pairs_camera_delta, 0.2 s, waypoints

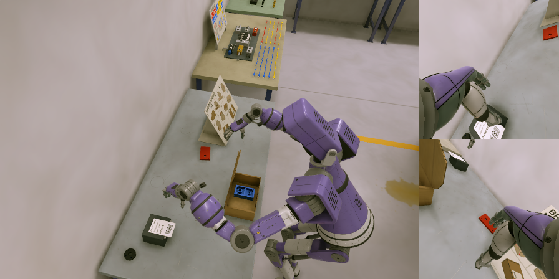R 154 -9 1846, -12 70 70, -95 12 -28, 89, tips 15 -5 125, 21 99 125, 4 98 125, -13 99 122. L -158 288 1438, -8 73 68, 67 54 -51, 74, tips 15 -2 124, 21 -91 126, 4 -91 126, -13 -92 121. Base. Camera 2202, 2 -71 -71

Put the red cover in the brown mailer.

R: position x=-2 y=+1 z=+0 rotation rx=+0.0 ry=+0.1 rz=-0.1 grip=-1 thumb thumb_x=+0 thumb_y=+0 thumb_z=+0 index index_x=+0 index_y=+0 index_z=+0 middle middle_x=+0 middle_y=+0 middle_z=+0 ring ring_x=+0 ring_y=+0 ring_z=+0 | L: position x=-2 y=+2 z=+1 rotation rx=+0.0 ry=+0.1 rz=-0.1 grip=+1 index index_x=+0 index_y=+0 index_z=+0 middle middle_x=+0 middle_y=+0 middle_z=+0 | base forward=+48 left=+31 turn_left=+0.2
